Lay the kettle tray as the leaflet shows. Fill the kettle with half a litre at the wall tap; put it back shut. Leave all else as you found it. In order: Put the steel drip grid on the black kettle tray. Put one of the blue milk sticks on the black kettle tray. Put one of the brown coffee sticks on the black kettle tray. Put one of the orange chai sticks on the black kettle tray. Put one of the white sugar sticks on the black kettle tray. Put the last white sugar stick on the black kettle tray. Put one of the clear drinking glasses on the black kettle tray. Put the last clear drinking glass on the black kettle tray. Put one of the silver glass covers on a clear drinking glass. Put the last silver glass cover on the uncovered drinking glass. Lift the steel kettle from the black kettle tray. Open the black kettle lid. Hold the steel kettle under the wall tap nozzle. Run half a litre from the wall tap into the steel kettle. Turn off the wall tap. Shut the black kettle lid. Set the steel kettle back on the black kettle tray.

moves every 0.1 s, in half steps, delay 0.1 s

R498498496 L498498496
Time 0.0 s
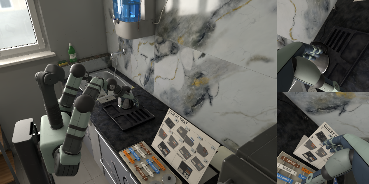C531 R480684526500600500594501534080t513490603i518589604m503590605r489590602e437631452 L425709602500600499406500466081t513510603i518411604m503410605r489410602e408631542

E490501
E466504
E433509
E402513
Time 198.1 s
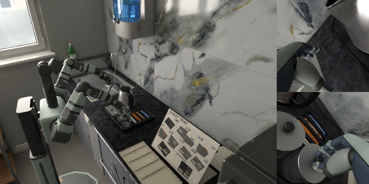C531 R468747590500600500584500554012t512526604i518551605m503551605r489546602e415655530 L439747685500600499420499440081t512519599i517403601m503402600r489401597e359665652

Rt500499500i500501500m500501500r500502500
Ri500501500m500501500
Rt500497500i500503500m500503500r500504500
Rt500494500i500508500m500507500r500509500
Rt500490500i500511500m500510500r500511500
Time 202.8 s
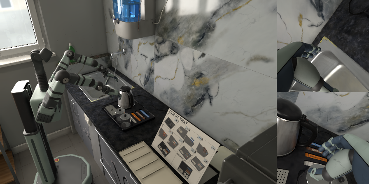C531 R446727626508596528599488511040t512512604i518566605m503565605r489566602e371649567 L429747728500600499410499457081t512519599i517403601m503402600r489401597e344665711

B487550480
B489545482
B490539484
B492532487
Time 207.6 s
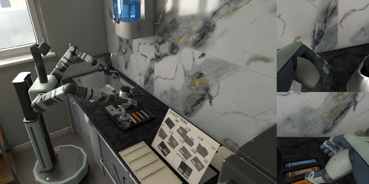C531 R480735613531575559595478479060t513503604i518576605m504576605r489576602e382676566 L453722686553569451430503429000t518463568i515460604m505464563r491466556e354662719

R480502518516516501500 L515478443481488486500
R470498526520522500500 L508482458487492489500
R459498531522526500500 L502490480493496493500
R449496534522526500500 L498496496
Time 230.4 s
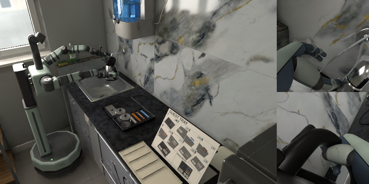C531 R443741777569498573573504431000t527568575i518533568m505534554r493523565e360717704 L420714812586548482489484402056t511496604i520427606m505427605r492466556e308682784

L514504499
L515506497t504496501
L517508494t506493501
Lt508492501
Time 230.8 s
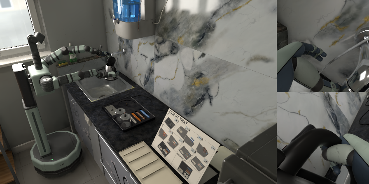C531 R442741778569498573573503432000t527568575i518533568m505534554r493523565e360717704 L421713814586547482488483402061t507501604i520427606m505427605r492466556e310684782

Lt510490501
L512510491502498501500t511489501
Lt512488501
Lt512488501
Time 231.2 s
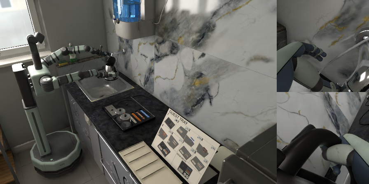C531 R443741777569498573573503432000t527568575i518533568m505534554r493523565e360717704 L422714814586548480487483402059t508498604i520427606m505427605r492466556e311684782

Lt512488501
hold
Lt512488500
Lt513488500
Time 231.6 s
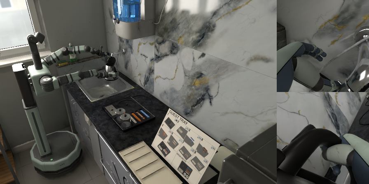C531 R443741777569498573573503431000t527568575i518533568m505534554r493523565e360717704 L422714814586548481487483402056t510496604i520427606m505427605r492466556e311684782

hold
Lt514489500
Lt514489500
Lt514488500
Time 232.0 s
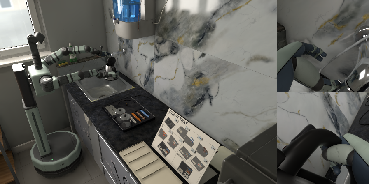C531 R443741777569498573573503431000t527568575i518533568m505534554r493523565e360717704 L422714813586548480487484402056t511495604i520427606m505427605r492466556e311684782

Lt514488500
Lt514488500
Lt515488500
L510502494
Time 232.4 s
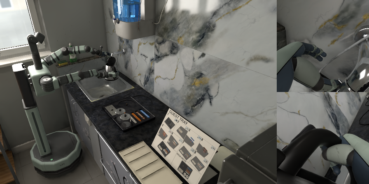C531 R443741777569498573573503431000t527568575i518533568m505534554r493523565e360717704 L422714813586548480487484402056t511495604i520427606m505427605r492466556e311684782

L513504494t515488500
L515504495t515487500
L513502494
hold
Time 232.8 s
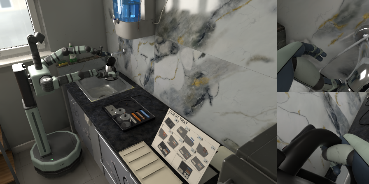C531 R443741777569498573573503431000t527568575i518533568m505534554r493523565e360717704 L423715814586548480487484402054t513494605i520427606m505427605r492466556e311685781

hold
L507500492
Lt508495499
Lt498505500
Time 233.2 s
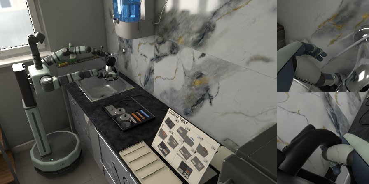C531 R444741777569498573573504431000t527568575i518533568m505534554r493523565e360717704 L425715813586548481488484402044t524484605i520427606m505427605r492466556e313686780

Lt490509500
Lt488511500
Lt488513500
Lt490513500
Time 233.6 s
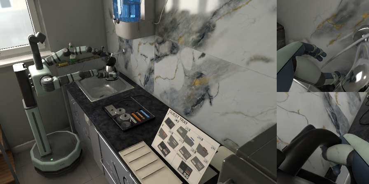C531 R443741778569498573573503431000t527568575i518533568m505534554r493523565e361716704 L425715814586548482489484402047t517487604i520427606m505427605r492466556e312685780

Lt492513499
Lt494513499
Lt496513499
Lt497513499
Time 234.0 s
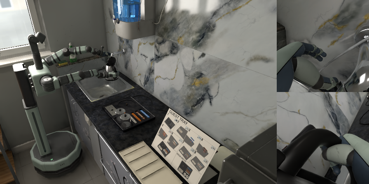C531 R443741778569498573573503431000t527568575i518533568m505534554r493523565e360717704 L424715815586548483489484402051t510491604i520427606m505427605r492466556e312685780

Lt498513499
L489496484t499514498
L466490483500502500500t502509499
L454486480498510499500t503509499
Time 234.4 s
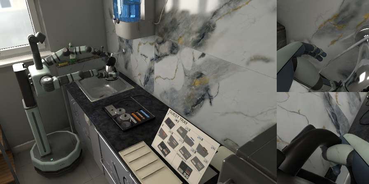C531 R444742778569498573573503431000t527568575i518533568m505534554r493523565e360717704 L423715814586548482489484402056t508496604i520427606m505427605r492466556e309682783

L468484479496522495500t503508499
L490490485494530494500t503498500
L503496488493534496500t502492501
L505496487493534496500
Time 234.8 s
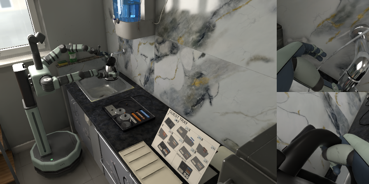C531 R443741777569498573573503431000t527568575i518533568m505534554r493523565e360717704 L418713810583545466472481406062t512502604i520427606m505427605r492466556e302681791

L505492487491534495500t501495501
L502490485491534495500t500497500
L501492487494534494500
L504494486494534494500
